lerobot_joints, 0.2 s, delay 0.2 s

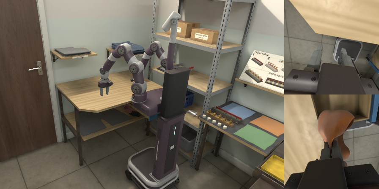R joints -28 27 4 127 2 23 116, 338 -40 897, -2 0 -100, -100 0 2, 9. L joints 25 12 19 114 3 33 -27, 371 330 950, 6 0 -100, 0 -100 0, 45. Torso joints 676. Base. Camera -1087 1121 1744, 69 -58 -43, -62 -78 6
{"right_j1.pos": -27.6, "right_j2.pos": 27.0, "right_j3.pos": 4.3, "right_j4.pos": 126.7, "right_j5.pos": 1.9, "right_j6.pos": 23.0, "right_j7.pos": 115.6, "right_grip.pos": 9, "left_j1.pos": 25.4, "left_j2.pos": 11.7, "left_j3.pos": 19.0, "left_j4.pos": 113.7, "left_j5.pos": 2.6, "left_j6.pos": 32.7, "left_j7.pos": -27.3, "left_grip.pos": 48, "t1.pos": 676.4, "forward.pos": 0.0, "left.pos": 0.0, "turn_left.pos": 0.0}

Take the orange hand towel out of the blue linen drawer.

{"right_j1.pos": -27.3, "right_j2.pos": 28.7, "right_j3.pos": 4.8, "right_j4.pos": 125.5, "right_j5.pos": 2.1, "right_j6.pos": 22.1, "right_j7.pos": 115.5, "right_grip.pos": 5, "left_j1.pos": 25.3, "left_j2.pos": 11.8, "left_j3.pos": 19.0, "left_j4.pos": 113.6, "left_j5.pos": 2.6, "left_j6.pos": 32.7, "left_j7.pos": -27.2, "left_grip.pos": 48, "t1.pos": 676.4, "forward.pos": -0.1, "left.pos": 0.0, "turn_left.pos": 0.0}
